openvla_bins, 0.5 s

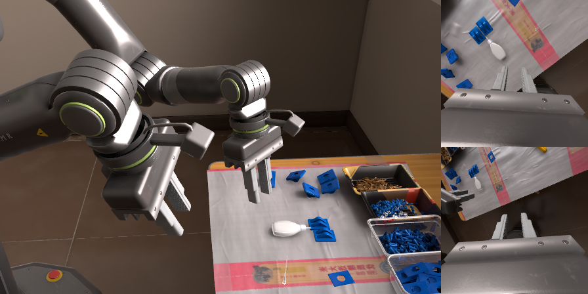R -56 87 578, 31 66 69, -21 75 -63, 26. L 73 82 841, 16 90 41, -66 40 -64, 26. Camera 1360, 0 -84 -54

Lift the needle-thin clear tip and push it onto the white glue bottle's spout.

146 133 131 138 126 68 61 157 179 73 111 140 111 61
